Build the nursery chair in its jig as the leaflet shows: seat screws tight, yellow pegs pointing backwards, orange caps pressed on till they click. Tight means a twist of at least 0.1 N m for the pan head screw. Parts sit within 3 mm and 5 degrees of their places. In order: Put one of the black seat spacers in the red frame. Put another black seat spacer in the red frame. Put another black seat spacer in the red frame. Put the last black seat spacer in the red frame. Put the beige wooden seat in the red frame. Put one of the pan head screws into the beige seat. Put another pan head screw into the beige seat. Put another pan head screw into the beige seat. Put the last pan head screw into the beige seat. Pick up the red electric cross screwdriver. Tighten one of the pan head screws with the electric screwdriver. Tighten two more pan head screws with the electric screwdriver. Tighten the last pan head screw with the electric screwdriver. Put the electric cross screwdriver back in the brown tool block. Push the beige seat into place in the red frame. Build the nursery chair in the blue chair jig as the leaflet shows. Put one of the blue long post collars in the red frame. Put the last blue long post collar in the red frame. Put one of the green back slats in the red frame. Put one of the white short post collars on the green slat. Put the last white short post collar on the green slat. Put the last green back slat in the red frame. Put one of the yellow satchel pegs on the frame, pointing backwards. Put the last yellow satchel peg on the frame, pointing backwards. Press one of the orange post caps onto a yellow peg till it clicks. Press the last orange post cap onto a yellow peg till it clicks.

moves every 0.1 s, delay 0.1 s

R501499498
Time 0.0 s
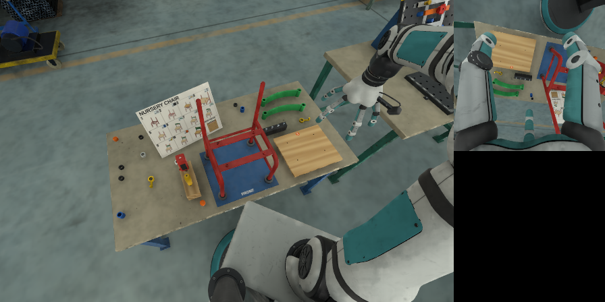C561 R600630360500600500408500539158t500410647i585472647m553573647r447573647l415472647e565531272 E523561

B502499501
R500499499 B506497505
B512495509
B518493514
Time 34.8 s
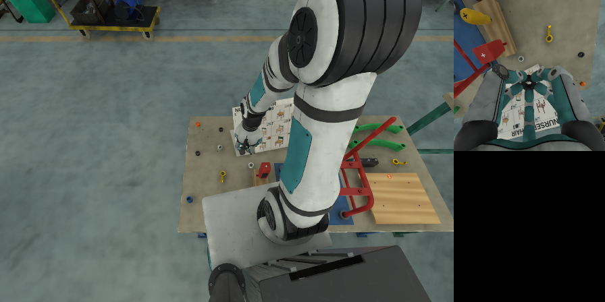C562 R524681357499600500469500595022t500479644i518494643m510514643r489515643l481493643e533532307 E488562

R539462493r504496497
R539462492
R540462492
R540463491
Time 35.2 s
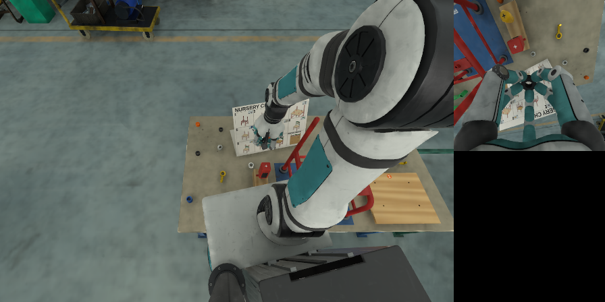C562 R540665354499600500469499595022t500479644i518494643m511514643r489515643l481493643e540527288 E488562

R541465489
R542467488
R543468487
R544470486
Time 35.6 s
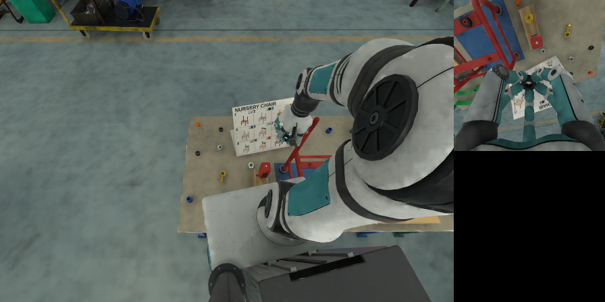C562 R558650349499600500469499595022t500479644i518494643m511514643r489515643l481493643e539526271 E488562

R545474485
R545485487
R544498490
R540517493
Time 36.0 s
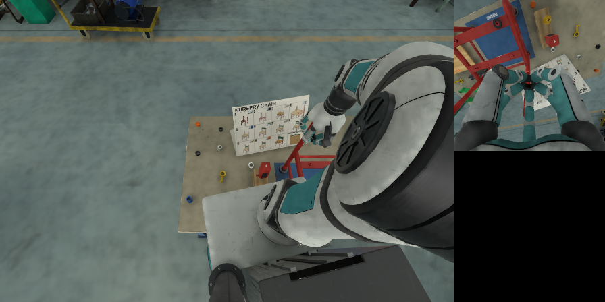C562 R576641342499600501469499595022t500479644i518494643m511514643r489515643l481493643e534527266 E488562

R535533497
R527545499
R519550500
R511550500
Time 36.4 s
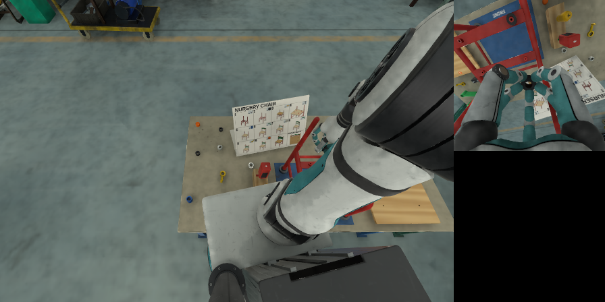C562 R589657340499600500469500595022t500479644i518494643m511514643r489515643l481493643e541526278 E488562

R506547501
R503537501
R501525500
R500512500r503495498
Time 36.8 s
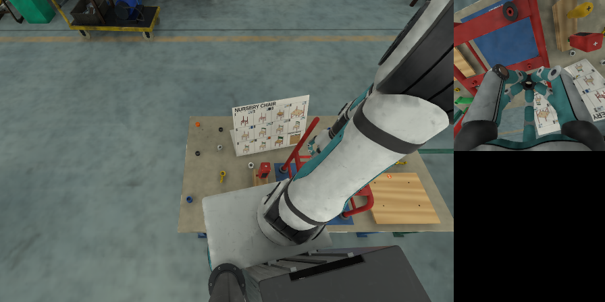C562 R592675340499600499469500595022t500479644i518494643m511514643r489515643l481493643e553529293 E488562

Ri493503497
hold
R500500499r503495497
hold
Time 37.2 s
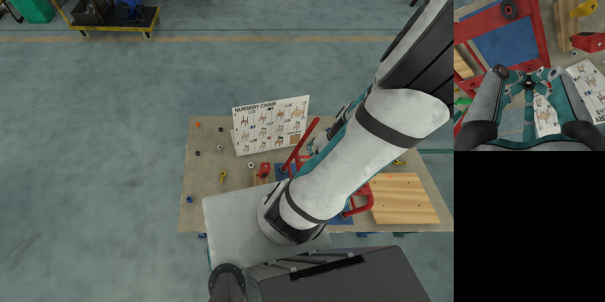C562 R592676340500600500469500595022t500480644i518494643m510514643r489515644l481493643e556530296 E488562

hold
Rr504495497
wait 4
R500500500l507504497
hold
hold
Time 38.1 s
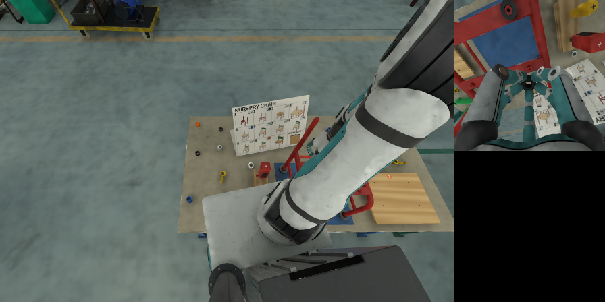C562 R592677340500600500469500595022t500480644i518494644m510514643r489515643l481493644e556530296 E488562

Rl508504496
Rm495493496
R500500500
R500505499502500502500
R500512498505500505500
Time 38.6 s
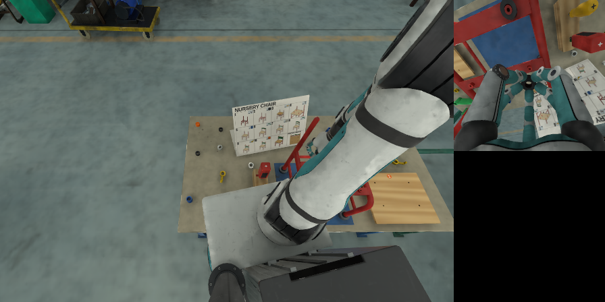C562 R592677341500600500469500595022t500480644i518494644m510514643r489515643l481494644e556530296 E488562

R501520498507500507500
R502524498508500508500
R502521498507500506500
R501516498505500504500
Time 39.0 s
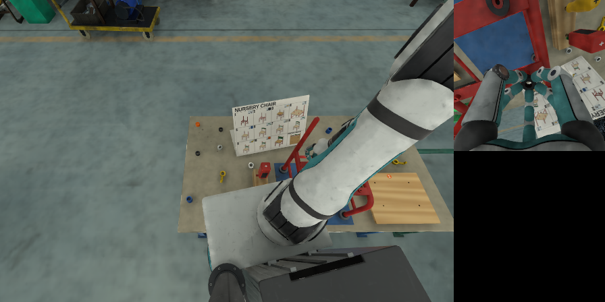C562 R592686340489599510470487594022t500480644i518494644m510514643r489515643l481494644e564533300 E488562

R499510499
R499506500501500501500
R498503501
R498502501
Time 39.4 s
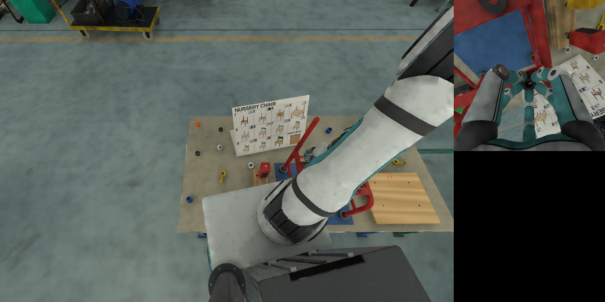C562 R592690340486598514470483594022t500480644i518494644m510514643r489515643l481494644e569536303 E488562

R497501501497500497500
R497501502494500494500
R497502502493500493500
R498503501493500493500
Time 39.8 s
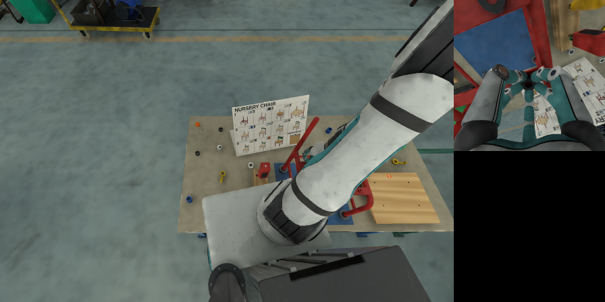C562 R591691341492599508469490595022t500480644i518494644m510514643r488515643l481494644e568536305 E488562

R498503501494500494500
R499502501496500495500
hold
R500500500499500499500
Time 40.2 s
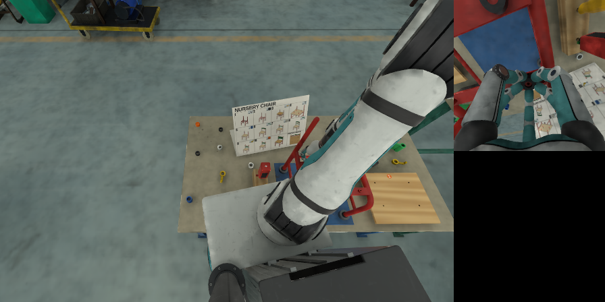C562 R591692341500600501469499595022t500480644i518494644m510514643r489515643l481494644e565536308 E488562

hold
hold
Rt500503498i495502497m496495496r503496497l506503496
Rt500501499i498501499m499498499r501499499l502501499
Rt500499500i501500500m500501500r500501500l499500500
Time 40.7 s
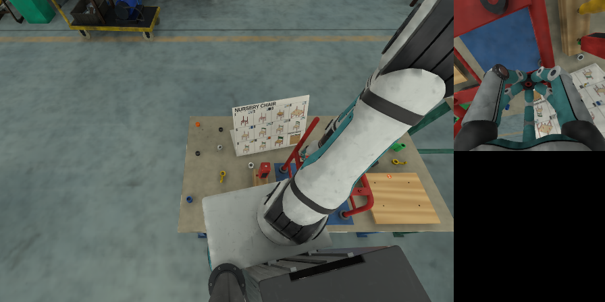C562 R591692341500600500469500595022t500479644i518494644m510514643r488515643l481494644e565536308 E488562

hold
Rt500499500i501500500m500501500r499501500l499500500
Rt500499500i501500500m501501500l499500500
Rt500497500i503499500m502502500r498502500l497499500
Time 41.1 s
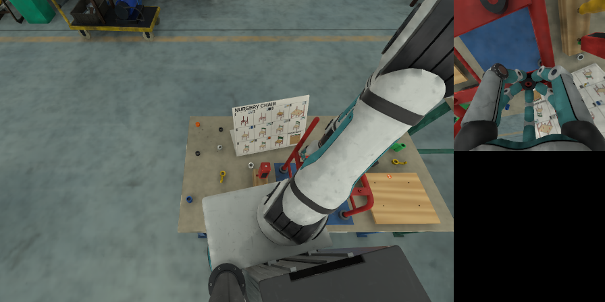C562 R591692341500600500469500595026t500478644i519494644m511516644r488517644l479493644e565536308 E488562

Rt500494501i506498501m505506501r497505501l494498501
Rt500494502i508498502m505507502r496506502l494498502
Rt500495502i507498502m505507502r496506502l495498502
R499498499t500497501l496499501
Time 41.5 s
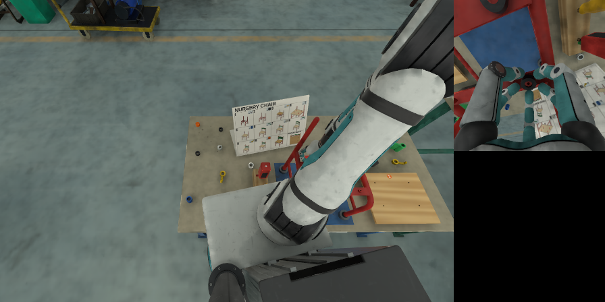C562 R591692341500600500469500595038t500472646i525492645m516521645r484521645l474491645e565536308 E488562

R499490499t500498500i503499501m502503501r498503501
R500480499
R499467497
R499456495t500498501i501499501r499501501l499500501
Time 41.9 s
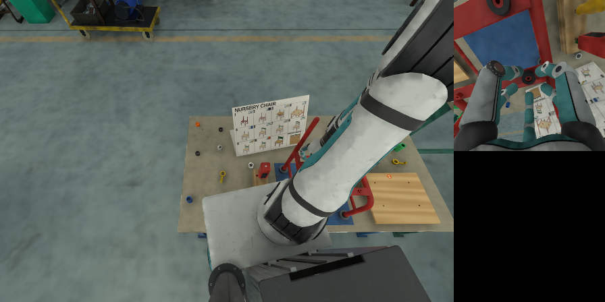C562 R591686340500600500469500595045t500470646i529491646m518525646r482524646l471491646e562534305 E488562

R499449494
R499446494
R498445495
R497445497i501500500m501501501r500501500l499500500
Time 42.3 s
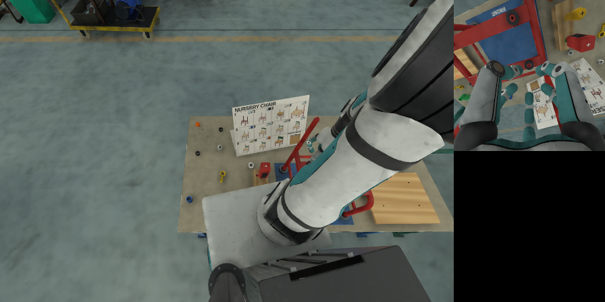C562 R590664338501600500469500595047t500468647i530490647m518525646r481525647l470490647e548527287 E488562

R494445500
R490447505
R484451512
R479456519t500499500m500501500l500499500
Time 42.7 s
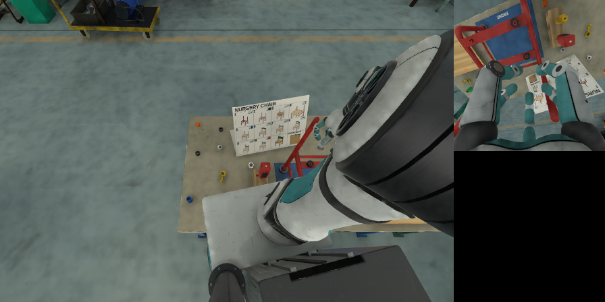C562 R587641339501600501469500595048t500468647i531490647m519526647r481526647l469490647e535527270 E488562

R473468523
R468483524
R461501522
R455514520i501500500m501501500r499501500l499500500
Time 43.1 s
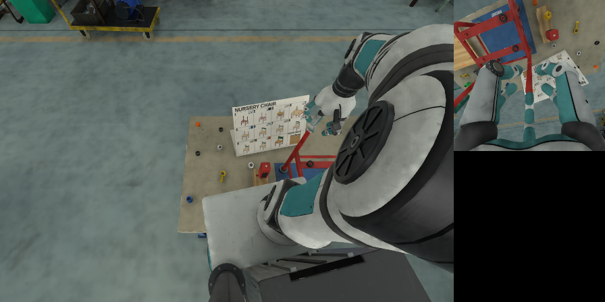C562 R574629349501600500469500595049t500467647i531490647m519527647r481526647l469490647e533527264 E488562

R453524517
R455528514
R456532511
R457534510t500499500
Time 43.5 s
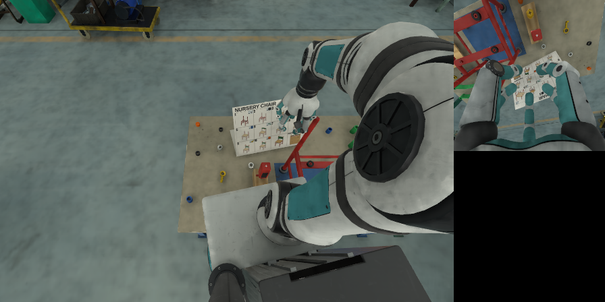C562 R554640355501600500469501595051t500467647i531490647m520527647r480527647l468490647e538527267 E488562

R458536509
R459537508
R459537508
R460537507i501499500r499501500l499500500
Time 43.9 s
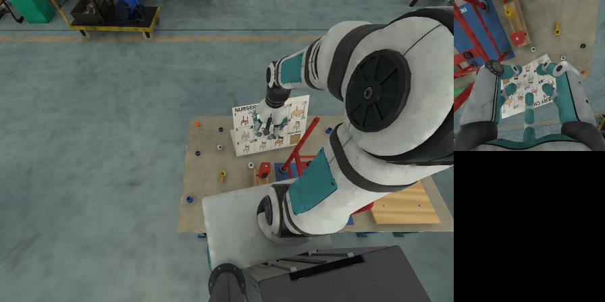C562 R536655359501600499469501595052t500466647i532490647m520527647r480527647l468490647e540526280 E488562

R460537508
R460538509
R460538510
R461538509t500499500m501501500
